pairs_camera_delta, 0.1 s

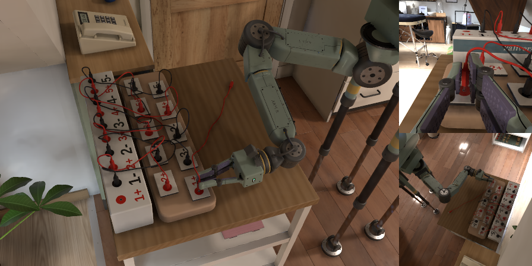R 11 123 1011, -94 28 -18, -33 -74 59, 10. Base. Camera 920, 4 -66 -75

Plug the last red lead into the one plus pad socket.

position x=+0 y=+3 z=+4 grip=-10
